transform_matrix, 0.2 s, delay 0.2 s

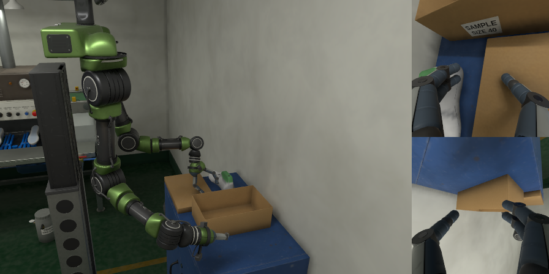R 418 -375 1030, 61 60 -52, -75 65 -13, 78, tips 0 -48 146, 12 47 147, -12 47 146. L 544 52 969, 46 -47 -75, -87 -8 -48, 74, tips 0 47 145, 12 -44 147, -12 -44 147. Camera 74 -1264 1803, 30 88 -37, 95 -31 2
right matrix: -0.258 -0.749 0.610 0.418 -0.470 0.649 0.598 -0.375 -0.844 -0.132 -0.520 1.030; gripper: 0.078; thumb: 0.000 -0.048 0.146; index: 0.012 0.047 0.147; middle: -0.012 0.047 0.146
left matrix: -0.165 -0.872 0.462 0.544 -0.879 -0.083 -0.470 0.052 0.448 -0.483 -0.752 0.969; gripper: 0.074; thumb: 0.000 0.047 0.145; index: 0.012 -0.044 0.147; middle: -0.012 -0.044 0.147

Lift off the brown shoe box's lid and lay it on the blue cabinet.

right matrix: -0.258 -0.749 0.610 0.420 -0.470 0.649 0.598 -0.376 -0.844 -0.132 -0.520 1.030; thumb: 0.000 -0.048 0.145
left matrix: -0.166 -0.851 0.498 0.560 -0.879 -0.101 -0.466 0.056 0.447 -0.515 -0.732 1.002; gripper: 0.075; thumb: 0.000 0.047 0.146; middle: -0.012 -0.044 0.146
